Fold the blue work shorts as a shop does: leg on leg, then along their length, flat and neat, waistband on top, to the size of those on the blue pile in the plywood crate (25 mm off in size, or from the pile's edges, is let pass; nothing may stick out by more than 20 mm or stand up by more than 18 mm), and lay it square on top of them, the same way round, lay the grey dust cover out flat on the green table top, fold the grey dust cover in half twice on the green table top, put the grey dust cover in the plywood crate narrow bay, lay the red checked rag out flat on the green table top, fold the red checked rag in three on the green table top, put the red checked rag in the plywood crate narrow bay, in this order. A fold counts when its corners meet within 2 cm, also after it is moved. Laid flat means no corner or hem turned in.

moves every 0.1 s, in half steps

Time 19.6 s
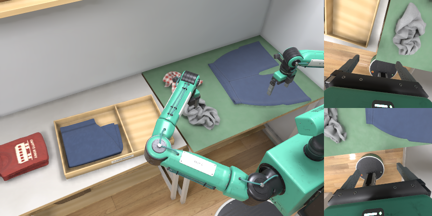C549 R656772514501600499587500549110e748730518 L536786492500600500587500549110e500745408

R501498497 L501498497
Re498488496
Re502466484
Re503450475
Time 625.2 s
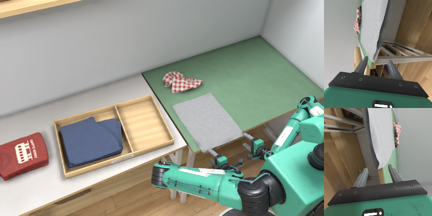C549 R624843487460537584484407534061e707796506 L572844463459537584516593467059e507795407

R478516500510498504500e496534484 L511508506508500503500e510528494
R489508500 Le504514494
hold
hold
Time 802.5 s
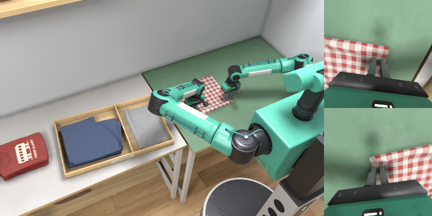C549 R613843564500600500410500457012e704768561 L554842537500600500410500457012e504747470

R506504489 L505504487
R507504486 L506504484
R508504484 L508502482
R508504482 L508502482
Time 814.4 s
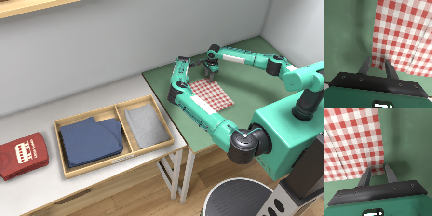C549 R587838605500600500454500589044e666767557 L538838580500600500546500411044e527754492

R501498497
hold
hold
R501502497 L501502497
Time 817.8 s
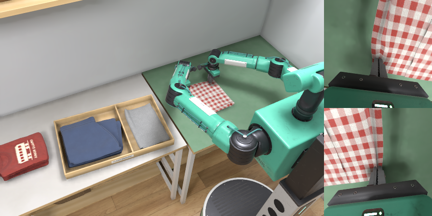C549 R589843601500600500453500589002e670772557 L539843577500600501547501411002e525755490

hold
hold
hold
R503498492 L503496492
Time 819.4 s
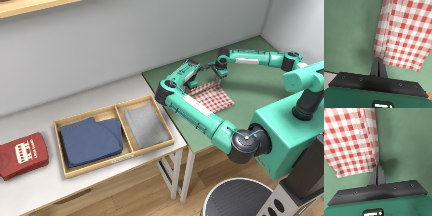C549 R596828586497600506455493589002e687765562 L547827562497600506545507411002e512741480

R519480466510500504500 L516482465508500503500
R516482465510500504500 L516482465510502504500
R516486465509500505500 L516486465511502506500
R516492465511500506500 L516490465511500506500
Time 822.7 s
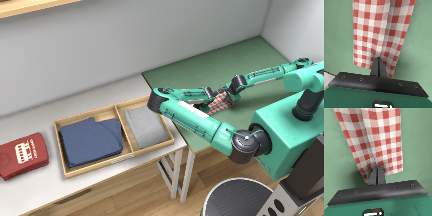C549 R610841559488596526459471586002e706774560 L560841535488596526541529414002e504742470

R502500499482500492510 L499500498484500492512
R499498498484500492500 L502496499484500492500
R499496498486500493510 L500496500484500494518
R500498500486500493500 L500498500486500493500
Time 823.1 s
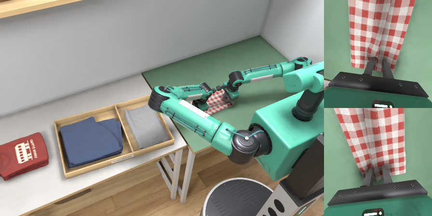C549 R609842559494599513457485589025e704773560 L560841535494599513543515411025e505742472

R501498502486500493510 L500498500486500493510
R500498500484500494500 L500498500484500494500
R500498500484500494500 L500498500484500494500
hold
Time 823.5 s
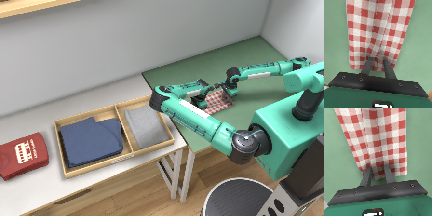C549 R609841559499600501457499590036e702773560 L560841535499600501543501410036e506743473

hold
hold
hold
hold
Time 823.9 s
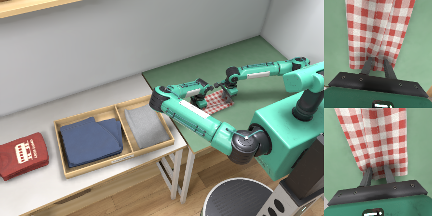C549 R609841559500600500457500590036e701773560 L560841535500600500543500410036e506743473

R503496492489500494500 L500496500487500495500e509502511
R506492484476500488500 L499494503476500488500
R508490482468500485500 L500492504470500486500
R508492482469500487500 L499494503470500486500
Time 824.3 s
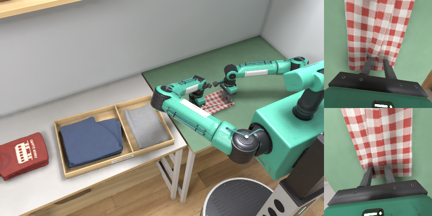C549 R610840557507599486458516589036e698773560 L559840536506599486543485411036e508745475

R505494487476500488500 L501492502476500488500
R506498493481500491500 L500496500481500491500
R504500494484500492500 L501498497484500492500
R502498495484500494500 L499500498484500494500
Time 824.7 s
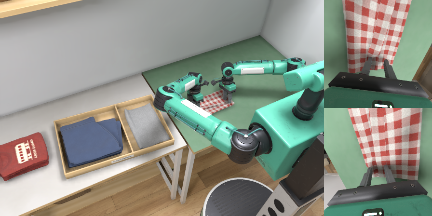C549 R611840556513595472459531586036e695774560 L559839537513595472541469414036e511749478

R500498496484500494500 L500500500484500494500
R503500497486500493500 L502498499486500493500
R501500497491500495500 L502498499491500495500
hold
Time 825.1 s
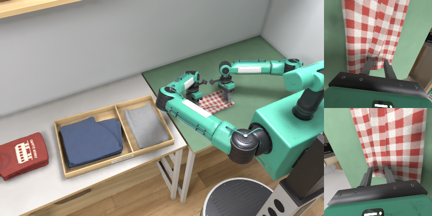C549 R611840555518591462461542582036e692775559 L559839537518591462539458418035e513752480

hold
hold
R502500495 L502500495e505494507
R505500491 L504500490e502498504
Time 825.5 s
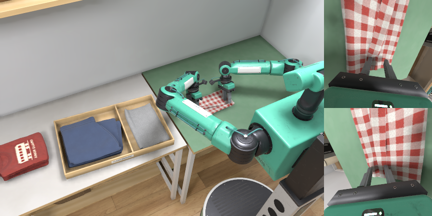C549 R611840555518591462461542582036e692775559 L559839536518591462539458418036e513751481

R508500488 L509500481e497500499
R508500484 L511500474
R509502481 L510500472
R509502481 L511500474
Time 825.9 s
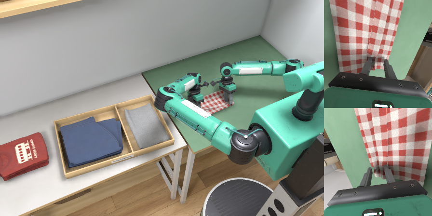C549 R613840552518591462461542582036e694776560 L561839532518591462539458418036e511750479

R509500481 L513500475
R509500481e503498501 L513500473
R508502484 L512500476
R507500486 L509500479
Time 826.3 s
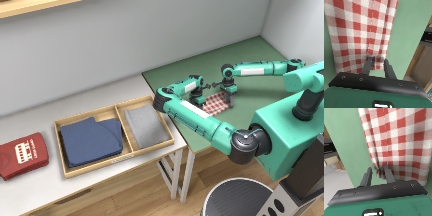C549 R614840549518591462461542582036e695776560 L564839528518591463539458418036e510750477

R506500489 L506500484
R505502491 L505500487
R504500494
R502500495
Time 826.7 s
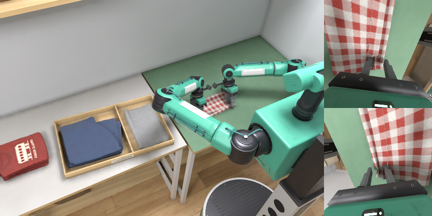C549 R615840548518591462461542582036e696776560 L564839526518591462539458418036e509750476

hold
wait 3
R502498495 L502498495
R502494495 L502494495
R502492495 L502492495
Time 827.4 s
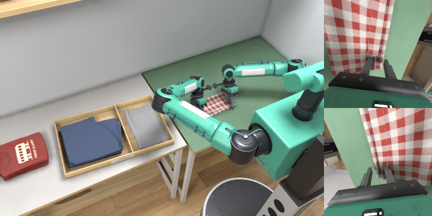C549 R615839548518591462461542582036e697776560 L565839525518591462539458418036e509749476

R503490497 L502490495
R503492497 L502490495
R501492497 L501492497
R501494497
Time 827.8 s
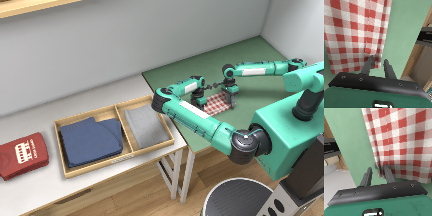C549 R615838547518591462461542582036e697775560 L565837525518591462539458418036e508749475

hold
L501498497
hold
hold
R501494497503500501500 L499492498501500502500
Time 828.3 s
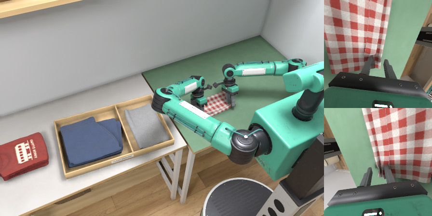C549 R615838547518591462461542582036e697775560 L565837525518591462539458418036e508749475

R501488497503500501504 L500486500503500503504
R502480499505500502500 L500482500505500502500
R500480500508500503504 L500480500508500503505
R497486503509500505500 L498484505508500503500e497480499
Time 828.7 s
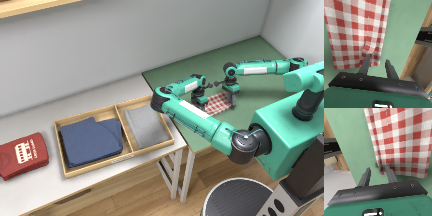C549 R615835547516593466460538584044e698773560 L565834525516593466540462416045e507746474

R495492509509498505504 L496490510509500505504e502484504
R495494513508500503500 L494496516508500503500
R492496516508500503500 L492496518508500503500
R493498514 L494500516505500502500
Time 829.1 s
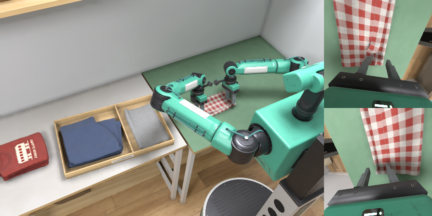C549 R614834550514595471459532585048e698772561 L563833529514595471541468415049e507744474

R494498511503500501500 L496498510
R498498505503500501500 L498498505503500501500
R500498500503500501503
hold
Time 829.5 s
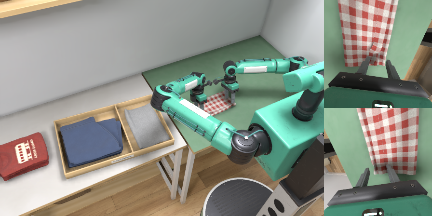C549 R613834552513595472459531586051e698772561 L563833530513595472541469414049e507744475

hold
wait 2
L503500503495500498500
L507500506490500496500
L512502512482500492500
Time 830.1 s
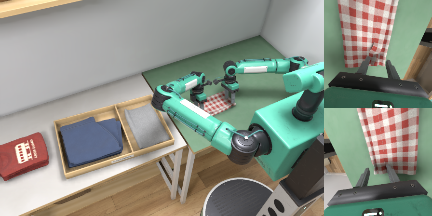C549 R613834552513595472459531586051e698772561 L563833531515594469541466415049e509745476

L513504516476500488500
L516506517473500487500
L516504517473500487500
L514502514478500488500e544528538
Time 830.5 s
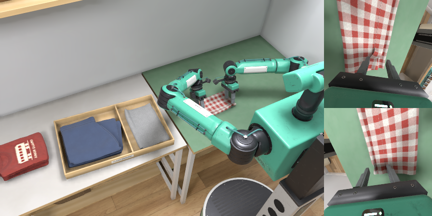C549 R613834552513595472459531586051e698772561 L565834534522586454537449422049e516752483

L514500512481500491500
L508498510484500494500
L507500506490500496500
L503500503495500498500
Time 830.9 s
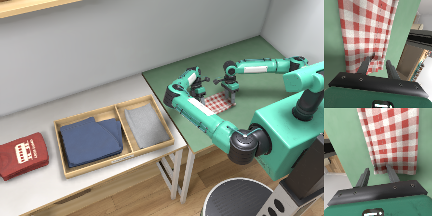C549 R613834552513595472459531586051e698772561 L568835537528577443533436430049e522756488

hold
L501498497
hold
L501500497
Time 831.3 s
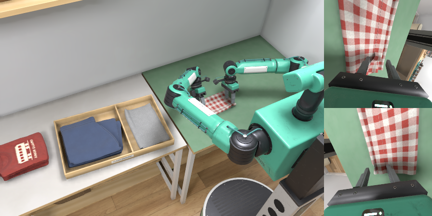C549 R613834552513595472459531586051e698772561 L568835537528577442533436431049e523756489

L503504497504500500500
L508508492508500503495
L509510490509500505500
L507508491509500505497
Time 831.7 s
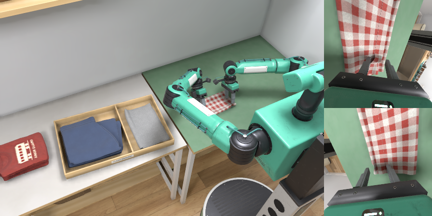C549 R613834552513595472459531586051e698772561 L569836537527579445534439429044e522756488

L507506491
L506502489
L507502486
L507500486500500500496
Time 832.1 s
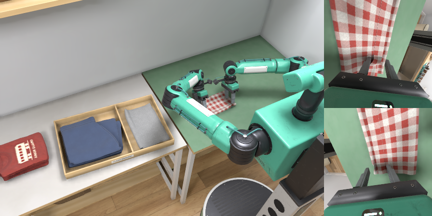C549 R613834552513595472459531586051e698772561 L570838535525581447535441427042e520756487

L507500486
L507498486
L505498487
L504498490
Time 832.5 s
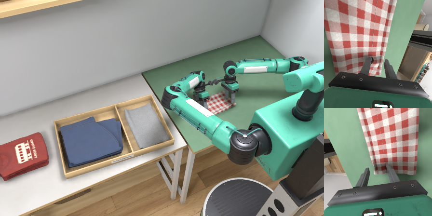C549 R613834552513595472459531586051e698772561 L572838532525581447535441427038e519756486

L502496490
L502496490500500500497
hold
L503498497
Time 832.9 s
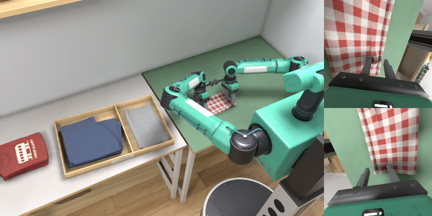C549 R613834552513595472459531586051e698772561 L572838531525581447535441427035e518755485

hold
hold
hold
hold
L500498496497500497500
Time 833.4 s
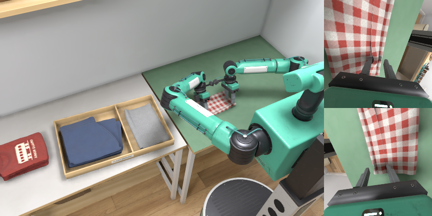C549 R613834552513595472459531586051e698772561 L572838531525581447535441427035e518755485

L501496493494500496500
L501494493492500497500
L502492495492500497500e509502507
L501496493492500497500e509502505
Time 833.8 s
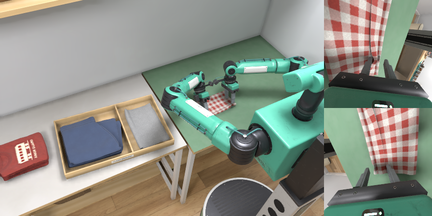C549 R613834552513595472459531586051e698772561 L573837530528577442533436431035e519756485

L503496492495500498500
L504498490495500498500
L504498490
L501498493497500499500
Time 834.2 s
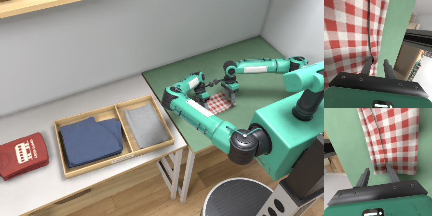C549 R613834552513595472459531586051e698772561 L573837528529575440532433433035e519757486

L500498496
hold
hold
L501500497
L500502496
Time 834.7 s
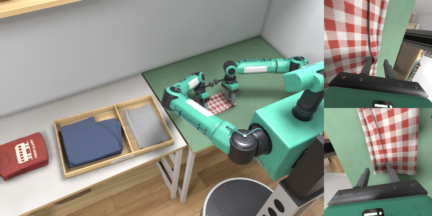C549 R613834552513595472459531586051e698772561 L573837528529574440532433433035e519757486

L502502495
L502502495500500500495
L501502497
L498504501500500500492
